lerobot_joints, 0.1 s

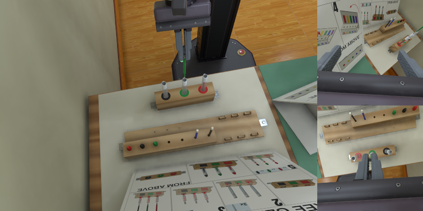R joints 62 70 -75 130 -74 -33 -35, 419 -242 994, 38 0 -93, -5 -100 -2, 5. L joints -39 57 11 128 -33 0 -116, 401 180 999, 55 -66 -51, -59 -74 33, 110. Torso joints 829. Base. Camera 740 -288 1426, -41 -6 -91, 9 99 -11
{"right_j1.pos": 62.1, "right_j2.pos": 69.8, "right_j3.pos": -75.0, "right_j4.pos": 129.5, "right_j5.pos": -73.6, "right_j6.pos": -32.9, "right_j7.pos": -34.5, "right_grip.pos": 4, "left_j1.pos": -38.9, "left_j2.pos": 56.8, "left_j3.pos": 10.8, "left_j4.pos": 128.3, "left_j5.pos": -32.5, "left_j6.pos": 0.5, "left_j7.pos": -116.1, "left_grip.pos": 100, "t1.pos": 829.5, "forward.pos": 0.0, "left.pos": 0.0, "turn_left.pos": 0.0}

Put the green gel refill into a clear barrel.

{"right_j1.pos": 61.0, "right_j2.pos": 69.6, "right_j3.pos": -75.7, "right_j4.pos": 128.8, "right_j5.pos": -71.8, "right_j6.pos": -34.1, "right_j7.pos": -35.8, "right_grip.pos": 0, "left_j1.pos": -38.8, "left_j2.pos": 56.8, "left_j3.pos": 10.8, "left_j4.pos": 128.3, "left_j5.pos": -32.5, "left_j6.pos": 0.5, "left_j7.pos": -116.1, "left_grip.pos": 100, "t1.pos": 829.5, "forward.pos": 0.1, "left.pos": 0.2, "turn_left.pos": 0.0}
